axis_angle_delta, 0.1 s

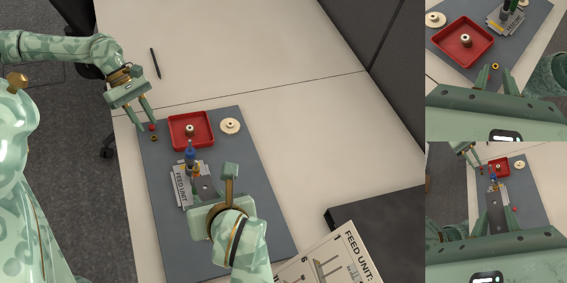R 473 -97 197, 23 67 -71, 95 -33 0, 35. L 507 234 56, 8 -71 -70, -99 -11 -1, 30. Camera 264 -371 866, 35 46 -81, 82 -57 3

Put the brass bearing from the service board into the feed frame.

right position: 0.0 0.0 0.0; gripper: 0.0
left position: 0.1 -0.4 -0.2; rotation: 0.53 0.26 -0.81 0.1
